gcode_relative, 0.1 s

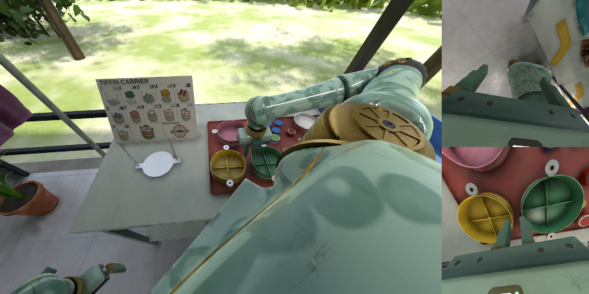R 248 -399 909, 1 0 -100, -69 -72 -1, 19. L 343 218 769, 0 0 -100, 0 -100 0, 110. Base. Head -50 52. Camera 108 -58 1385, 40 -47 -78, -76 -65 0

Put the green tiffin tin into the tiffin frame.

T1 G91 G1 X-1.8 Y-1.3 Z-8.6 A0.2 B-0.1 C-0.5 S19.5
